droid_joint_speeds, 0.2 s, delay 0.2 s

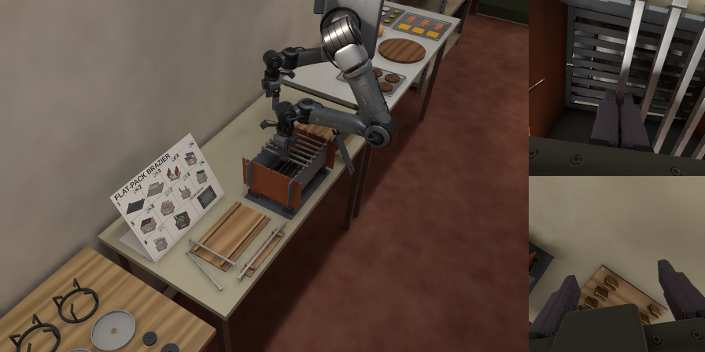R joints -24 7 -16 120 -6 -96 3, 275 -160 177, 0 0 -100, 34 -94 0, 94. L joints -34 18 -22 130 44 -92 134, 207 229 186, 0 0 -100, -50 -87 0, 7. Torso joints 716. Base. Camera 196 1592 1389, 5 -72 -69, -100 -6 0

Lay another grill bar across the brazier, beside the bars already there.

[0.00, 0.00, 0.00, 0.00, 0.00, 0.00, 0.00, 0.00, 0.00, 0.00, 0.00, 0.00, 0.00, 0.00, 0.00, 0.76, 0.000, 0.000, 0.000, 0.00]
